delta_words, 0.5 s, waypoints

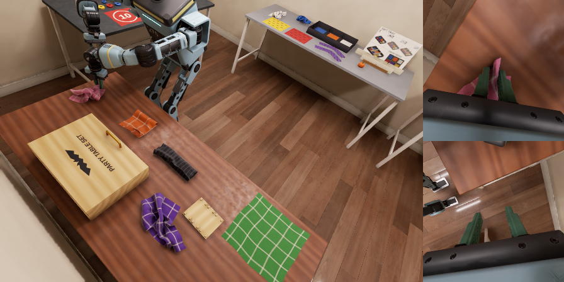R -563 888 1322, 2 97 -23, -76 -14 -64, 44. L -515 988 1144, -1 100 0, 98 1 -21, 17. Base. Camera 1005, 15 76 63, 98 -19 0

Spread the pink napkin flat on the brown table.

R tipaway 0 L right 0 tipaway 0 close 6 B500500500
